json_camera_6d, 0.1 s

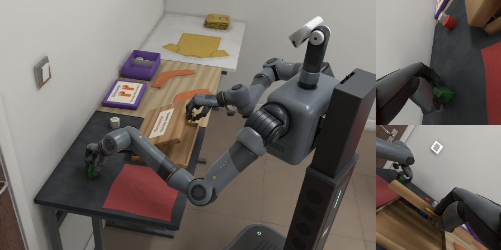R 16 -34 1670, -49 66 57, -85 -50 -15, 2, tips 17 35 124, 24 53 125, 6 54 124, -13 41 65. L -370 166 1577, -42 84 35, 49 53 -69, 40, tips 17 -16 124, 26 -75 125, 6 -71 125, -13 -42 60. Base. Camera 1102, 5 -81 -58
{"right": {"position": [0.016, -0.034, 1.670], "rotation": [-0.186, 0.562, -0.806, -0.854, -0.498, -0.150], "gripper": 0.002, "thumb": [0.017, 0.035, 0.124], "index": [0.024, 0.053, 0.125], "middle": [0.006, 0.054, 0.124], "ring": [-0.013, 0.041, 0.065]}, "left": {"position": [-0.370, 0.166, 1.577], "rotation": [0.766, 0.121, 0.631, 0.487, 0.530, -0.694], "gripper": 0.040, "thumb": [0.017, -0.016, 0.124], "index": [0.026, -0.075, 0.125], "middle": [0.006, -0.071, 0.125], "ring": [-0.013, -0.042, 0.060]}, "base": [0.000, 0.000, 0.000]}

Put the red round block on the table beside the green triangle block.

{"right": {"position": [0.017, -0.034, 1.670], "rotation": [-0.187, 0.562, -0.806, -0.854, -0.498, -0.150], "gripper": 0.000, "thumb": [0.017, 0.036, 0.123], "index": [0.024, 0.052, 0.124], "middle": [0.006, 0.054, 0.124], "ring": [-0.013, 0.041, 0.065]}, "left": {"position": [-0.370, 0.165, 1.577], "rotation": [0.766, 0.121, 0.631, 0.487, 0.531, -0.694], "gripper": 0.040, "thumb": [0.017, -0.018, 0.124], "index": [0.026, -0.075, 0.125], "middle": [0.006, -0.075, 0.124], "ring": [-0.013, -0.040, 0.065]}, "base": [0.000, 0.000, 0.000]}
